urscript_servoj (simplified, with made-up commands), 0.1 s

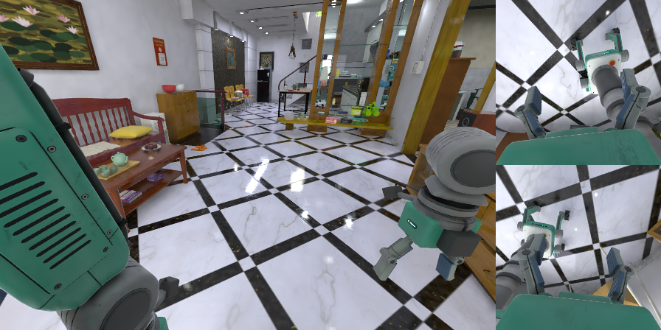R joints 139 52 48 127 -67 -74 62, 380 -290 937, 0 0 -100, 0 -100 0, 95. L joints 155 -13 28 142 -2 -10 33, 269 141 833, 0 0 -100, 0 -100 0, 116. Torso joints 218. Base. Head 0 24. Camera 134 -3 1256, 91 0 -41, 0 -100 0
right: servoj([2.4255, 0.9016, 0.8370, 2.2224, -1.1757, -1.2851, 1.0756])
right: rq_move(45)
left: servoj([2.7119, -0.2341, 0.4846, 2.4813, -0.0413, -0.1733, 0.5748])
left: rq_move(0)
set_torso([0.218])
set_base([0.000, 0.000, 0.0000])
set_head([-0.0011, 0.4207])

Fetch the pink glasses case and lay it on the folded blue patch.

set_base([0.047, -0.001, 0.0001])
